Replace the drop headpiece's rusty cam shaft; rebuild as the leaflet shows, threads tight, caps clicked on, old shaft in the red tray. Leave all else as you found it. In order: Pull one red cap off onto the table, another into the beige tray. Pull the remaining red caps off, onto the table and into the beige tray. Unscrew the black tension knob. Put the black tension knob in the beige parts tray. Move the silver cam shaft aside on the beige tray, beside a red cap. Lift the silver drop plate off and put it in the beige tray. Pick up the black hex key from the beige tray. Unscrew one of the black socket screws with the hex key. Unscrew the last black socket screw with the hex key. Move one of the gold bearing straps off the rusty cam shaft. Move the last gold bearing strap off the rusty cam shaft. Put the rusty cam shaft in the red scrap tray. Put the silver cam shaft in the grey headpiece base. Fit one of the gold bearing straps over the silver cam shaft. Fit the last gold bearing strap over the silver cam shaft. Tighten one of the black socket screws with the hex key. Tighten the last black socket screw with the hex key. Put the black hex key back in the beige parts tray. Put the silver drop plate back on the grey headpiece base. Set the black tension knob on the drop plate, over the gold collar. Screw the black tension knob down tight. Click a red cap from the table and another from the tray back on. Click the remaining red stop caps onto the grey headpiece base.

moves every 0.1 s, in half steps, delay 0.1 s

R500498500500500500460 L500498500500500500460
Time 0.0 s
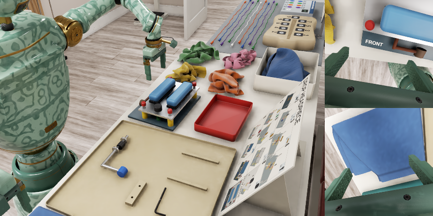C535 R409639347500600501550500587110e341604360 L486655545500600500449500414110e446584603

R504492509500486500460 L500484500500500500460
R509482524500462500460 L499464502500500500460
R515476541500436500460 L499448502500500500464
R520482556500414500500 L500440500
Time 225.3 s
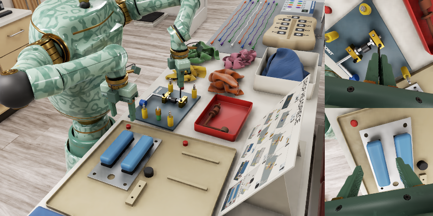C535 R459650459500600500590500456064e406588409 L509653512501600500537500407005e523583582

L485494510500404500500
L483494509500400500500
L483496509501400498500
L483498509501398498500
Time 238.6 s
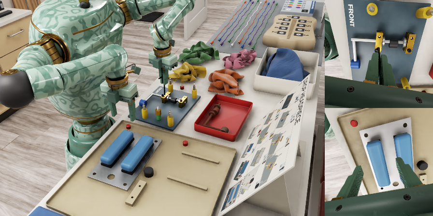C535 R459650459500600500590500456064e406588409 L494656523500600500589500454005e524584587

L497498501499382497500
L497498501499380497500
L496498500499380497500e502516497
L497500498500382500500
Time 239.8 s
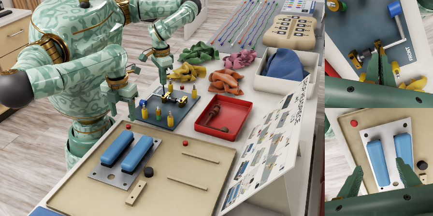C535 R459650459500600500590500456064e406588409 L493655522500600500443500582005e526600587

L502500497500388500500
L501500498500430500500
L499502502500474500500
hold
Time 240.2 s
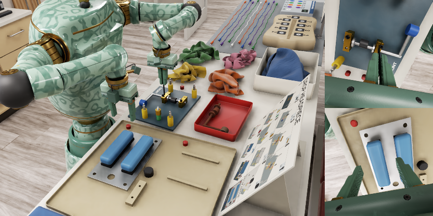C535 R459650459500600500590500456064e406588409 L493655522500600500409500541005e526605586

L499504502
L500508500
L500510500
hold
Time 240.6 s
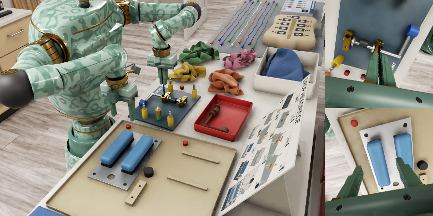C535 R458650459500600500590500456064e406588409 L493655522500600500409500541005e526605586

hold
L500504500
L498500499
L498496496
L496494495
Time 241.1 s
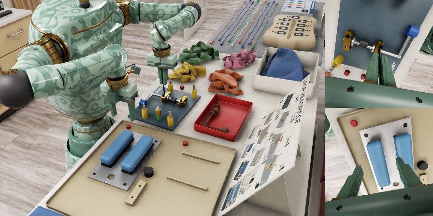C535 R459650459500600500590500456064e406588409 L493655522500600500409500541005e526605586

hold
hold
L498500499500500500500
hold
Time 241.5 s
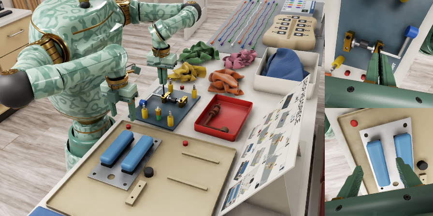C535 R459650459500600500590500456064e406588409 L493655521500600500409500541005e526604585

hold
L499500502500512500500
L499500502500526500500
L499500502500536500500
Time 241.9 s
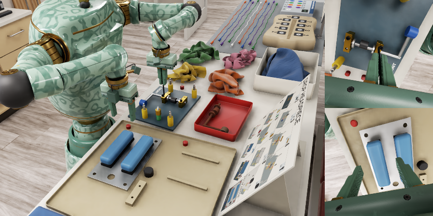C535 R459650459500600500590500456064e406588409 L493655521500600500411500546005e526604585

L499500502500540500500
L499500502500540500500
L499500502500540500500
L499500502500540500500
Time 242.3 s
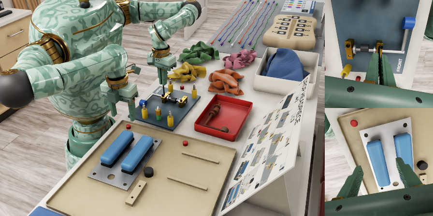C535 R459650459500600500590500456064e406588409 L493655521500600500429500570005e526601585

L499500502499542502500
L499500502501540503500
L499500502500536500500
L499502502500524500500
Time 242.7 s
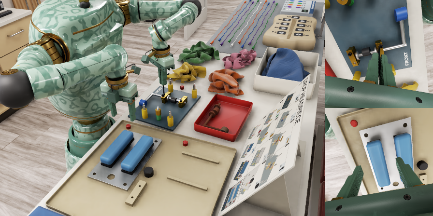C535 R459650459500600500590500456064e406588409 L493655521500600500452500588005e526599586

L499504502500510500500
L499508502
L499512502
L500514500
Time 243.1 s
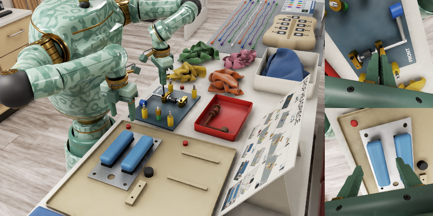C535 R458650459500600500590500456064e406588409 L493655522500600500460500592005e526599586

hold
hold
L500504500
L499496502
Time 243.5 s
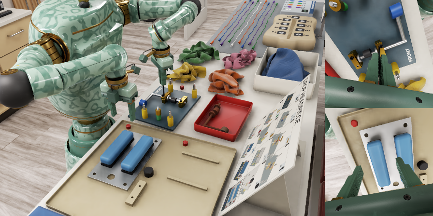C535 R458650459500600500590500456064e406588409 L493655521500600500460500592005e526599586

L497492501
L494490499
hold
L497498498
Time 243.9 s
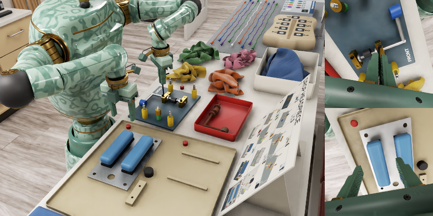C535 R458650459500600500590500456064e406588409 L492654521500600500459500591005e526598585

hold
hold
L501502505500512500500
L502504508500522500500
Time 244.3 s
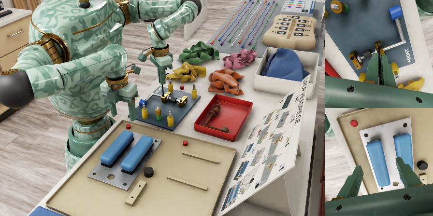C535 R458650459500600500590500456064e406588409 L492654521500600500462500593005e526598585

L503506507500518500500
L501508503
L501512503
L499516502
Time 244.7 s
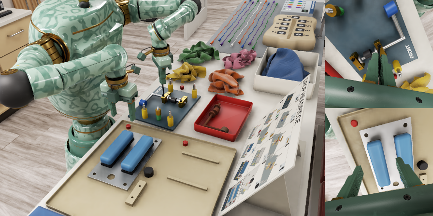C535 R458650459500600500590500456064e406588409 L492655522500600500470500595005e526598586

hold
hold
L502516501
hold
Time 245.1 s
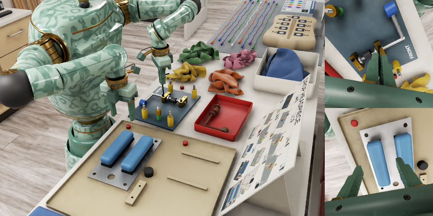C535 R458650459500600500590500456064e406588409 L492655522500600500470500595005e526598586

L502514501
L502504501
L502496501
L497492501
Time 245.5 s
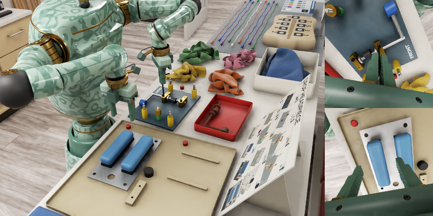C535 R459650459500600500590500456064e406588409 L492654522500600500470500595005e526598586

L491492499
hold
L498498499
hold
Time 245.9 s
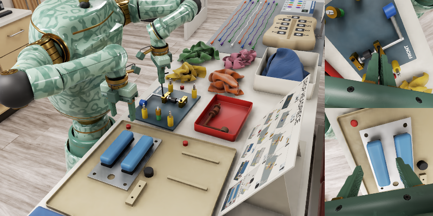C535 R459650459500600500590500456064e406588409 L491653522500600500470500595005e526597586

hold
L500500500500482500500e500496500
L500502500500466500500
L500502500500460500500
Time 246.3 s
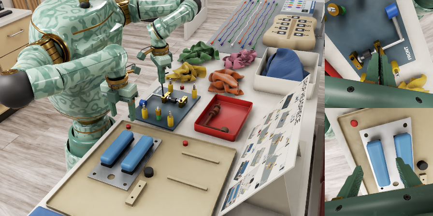C535 R459650459500600500590500456064e406588409 L491654522500600500458500591005e526597586

L499502502498464499500
L500504500499476497500
L500506500
L499508502
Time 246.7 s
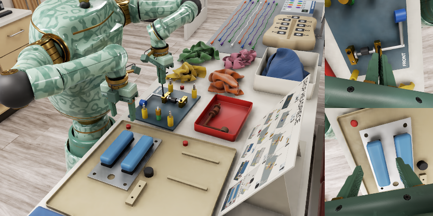C535 R459650459500600500590500456064e406588409 L492655522501600500443501582005e526599585

L499508502
hold
hold
hold
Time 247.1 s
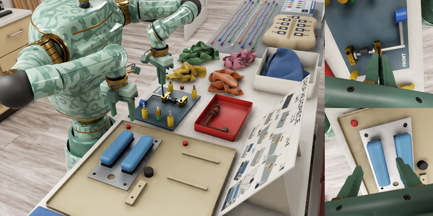C535 R459650459500600500590500456064e406588409 L492656522501600500443501582005e526599586

hold
L499500502502548501500
L498498503501596503500
L498498503499616502500
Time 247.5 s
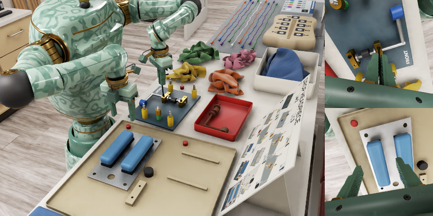C535 R459650459500600500590500456064e406588409 L492656522500600500473500596005e526597586

L498498503499618502500
L501498503500618500500
L501498503500618500500
L501498503501616503500
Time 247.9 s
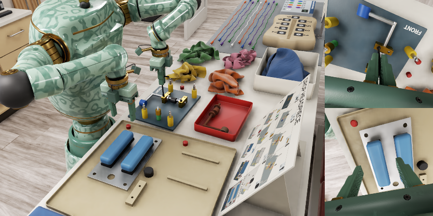C535 R459650459500600500590500456064e406588409 L492655523501600500557500582005e525591586

L501500503501616503500
L501502503499616502500
L502500501499618502500
L502500501500618500500
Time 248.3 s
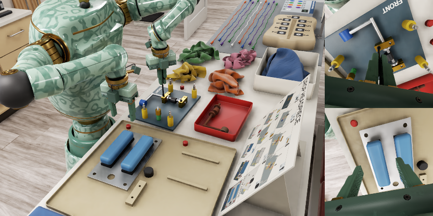C535 R459650459500600500590500456064e406588409 L492655523500600500599500511005e524586586

L502500501500618500500
L503500499499618502500
L501500498501616503500
L501500498501616503500
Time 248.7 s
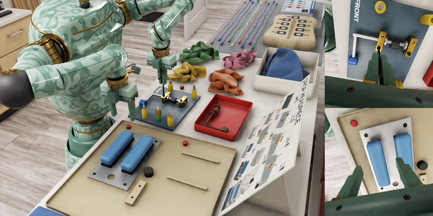C535 R459650459500600500590500456064e406588409 L493655523500600500572500430005e523582585

L501500498500616500500
L501500498499616502500
L498500499499618502500
L498500499501618503500
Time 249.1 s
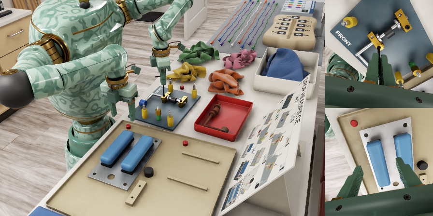C535 R459650459500600500590500456064e406588409 L493655522501600498494498400003e522578585

L497500501503618502500
L496500500502616501500
L496500500502610501500
L496496500502570501500
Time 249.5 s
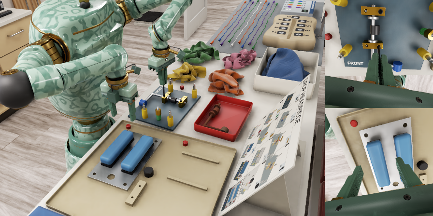C535 R459650459500600500590500456064e406588409 L493655522501600499421500438005e521575583

L497490501502518501500
L498490503500456500500
L498494503500406500500
L501500503500386500500
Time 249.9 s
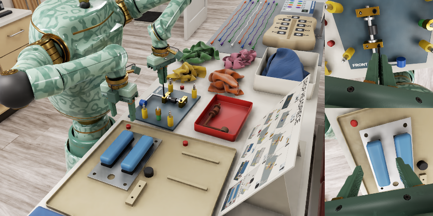C535 R458650459500600500590500456064e406588409 L492654522500600500437500422005e521575584

L502500501500380500500
L501498503499382497500
L500498504499380497500
L498498503499380497500e504512505
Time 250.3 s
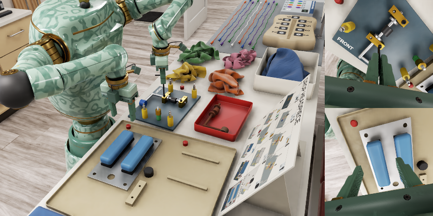C535 R458650459500600500590500456064e406588409 L493654522500600500520500402005e522579585

L498500503500380500500
L497500501500380500500
L497500501499380497500
L496498502499380497500
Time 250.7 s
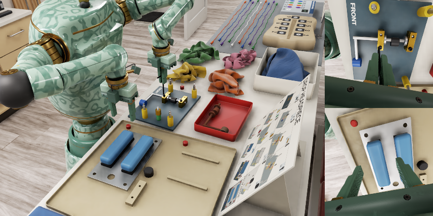C535 R459650459500600500590500456064e406588409 L493654523500600500589500454005e523582586

L496498502501380498500e505516503
L497500501501380498500
L496500500501380498500
L496500500499382497500
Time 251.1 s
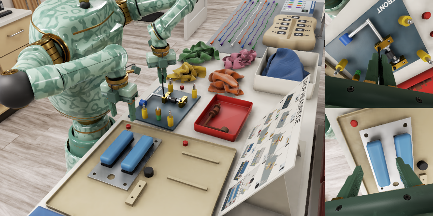C535 R459650459500600500590500456064e406588409 L492654523500600500592500540005e524586586

L497500498499382497500
L497500498498380499500
L498500499500380500500e503520499
L498498499501380498500
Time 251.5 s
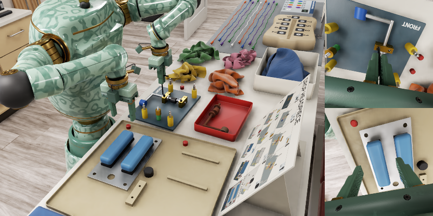C535 R459650459500600500590500456064e406588409 L491654523500600500527500596005e525592586

L499498497501380498500
L499498497500380500500
L501500498500380500500
L501500498501382498500
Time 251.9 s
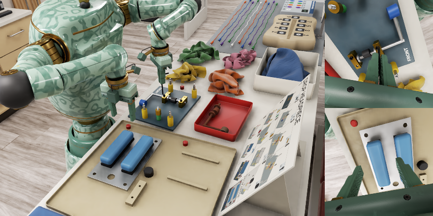C535 R459650459500600500590500456064e406588409 L492654522500600500443500582005e526597586

L501500498501388498500
L499500497499428497500
hold
L499502502500496500500
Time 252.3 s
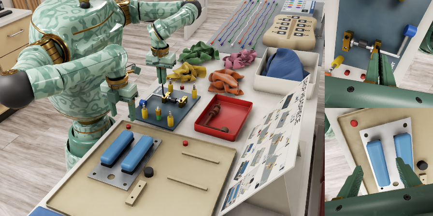C535 R459650459500600500590500456064e406588409 L492654521501600500409501541005e526601585

L499502502
L499504502
L500506500
hold
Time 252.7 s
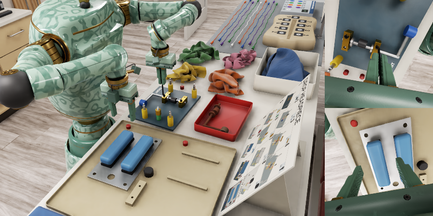C535 R458650459500600500590500456064e406588409 L492655522500600500409500541005e526602585

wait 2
L499500502
L498494499
L498492496
L496492495
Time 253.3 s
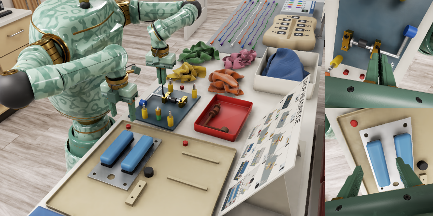C535 R459650459500600500590500456064e406588409 L492654521500600500409500541005e526601585

hold
L498498499
hold
hold
L505500503
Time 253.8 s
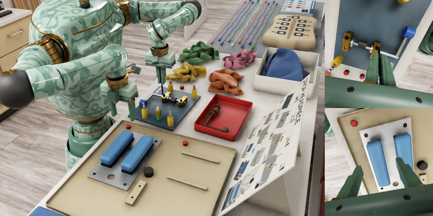C535 R459650459500600500590500456064e406588409 L491654521500600500409500541005e526601584

L510504503
L508506502499500502500
L502506501
L499506502
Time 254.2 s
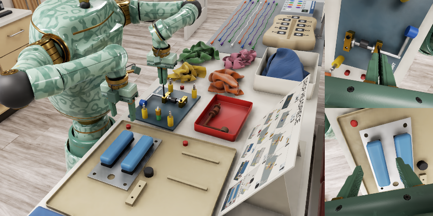C535 R459650459500600500590500456064e406588409 L493655521499600500409500541005e526602586

L499508502
hold
hold
L499500502
